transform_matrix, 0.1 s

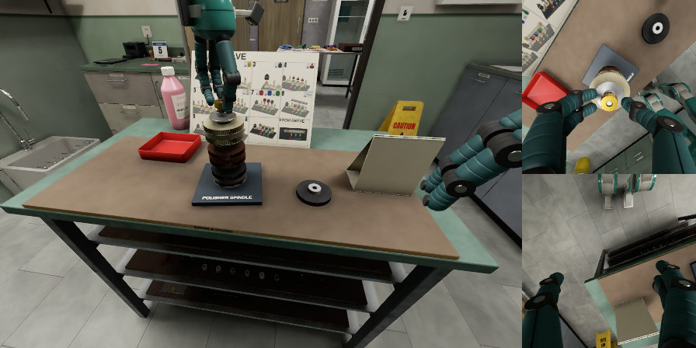R 370 -107 195, 0 0 -100, 0 100 0, 126, tips 0 -75 146, 12 74 147, -12 74 147. L 463 267 203, 0 1 -100, -51 -86 -1, 34, tips 0 26 145, 12 -25 146, -12 -25 146. Base. Camera 184 41 306, 70 38 -60, 47 -88 0
right matrix: -1.000 0.001 0.001 0.370 0.001 1.000 0.000 -0.107 -0.001 0.000 -1.000 0.195; gripper: 0.126; thumb: 0.000 -0.075 0.146; index: 0.012 0.074 0.147; middle: -0.012 0.074 0.147
left matrix: 0.857 -0.515 0.003 0.463 -0.515 -0.857 0.009 0.267 -0.002 -0.009 -1.000 0.203; gripper: 0.034; thumb: 0.000 0.026 0.145; index: 0.012 -0.025 0.146; middle: -0.012 -0.025 0.146
base: 0.000 0.000 0.000

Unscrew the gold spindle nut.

right matrix: -1.000 0.001 0.001 0.370 0.001 1.000 0.000 -0.107 -0.001 0.000 -1.000 0.196
left matrix: 0.502 -0.865 0.002 0.462 -0.865 -0.502 0.005 0.266 -0.004 -0.004 -1.000 0.203; gripper: 0.035; thumb: 0.000 0.027 0.145; index: 0.012 -0.026 0.146; middle: -0.012 -0.025 0.147
